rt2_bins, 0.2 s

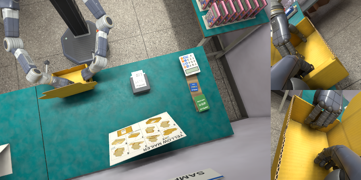R 625 -62 797, 1 0 -100, 40 92 0, 69, tips 15 4 124, 21 89 125, 4 89 125, -13 90 122, -28 91 108. L 603 105 807, 1 -1 -100, -4 100 -1, 3, tips 17 -38 123, 24 -56 125, 4 -57 123, -12 -58 120, -27 -56 109. Base. Camera 1005 338 1937, -19 4 -98, 25 97 0

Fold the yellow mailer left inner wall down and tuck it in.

0 128 128 128 128 128 128 72 128 128 128 128 128 128 128 128 128 128 128 128 128 128 128 128 128 128 128 128 128 255 128 128 128 128 128 128 128 128 128 128 128 128 128 128 128 128 128 128
